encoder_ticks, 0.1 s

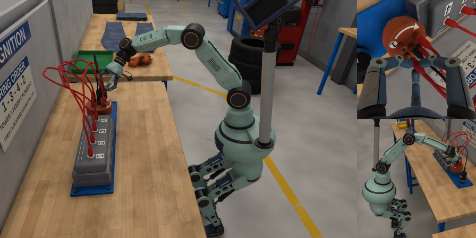R joints 24 28 75 55 57 -91, 647 -110 192, 53 45 -71, 54 46 70, 16, tips 0 -16 131, 14 7 132, -15 6 132. Torso joints 158. Base. Camera 514 1176 834, -17 -82 -54, -98 16 6
2319,2367,2903,2671,2695,1018,16,0,-16,131,14,7,132,-15,6,132,158,0,0,2048

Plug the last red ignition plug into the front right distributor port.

2320,2366,2923,2683,2684,998,1,0,-17,131,1,5,124,-1,5,123,158,0,0,2048
